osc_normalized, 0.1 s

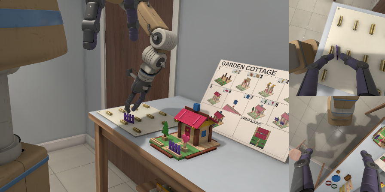R 346 -50 386, 0 0 -100, 0 100 0, 126, tips 0 -74 146, 0 74 147. L 133 536 59, -40 12 -91, 29 96 0, 13, tips 0 15 146, 0 -14 147. Base. Camera 536 -445 417, -32 91 -28, 94 34 3

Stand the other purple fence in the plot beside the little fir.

[0.000, 0.000, 0.000, 0.000, 0.000, 0.000, -1.00, 0.000, 0.000, 0.000, 0.000, 0.000, 0.000, -0.009, 0.005, -0.016, 0.000, 0.000, 0.000, 0.80, 0.000, 0.000, 0.000, 0.000, 0.000, 0.000, 0.000, 0.000, 0.000]
